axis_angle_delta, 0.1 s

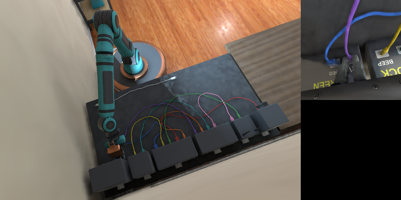R 911 59 50, 71 27 -65, -35 94 0, 10. Camera 1003 342 1133, -38 -11 -92, -3 99 -11

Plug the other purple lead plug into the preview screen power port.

position: 0.9 0.3 0.0; rotation: 0.16 -0.92 -0.36 0.3; gripper: 0.0
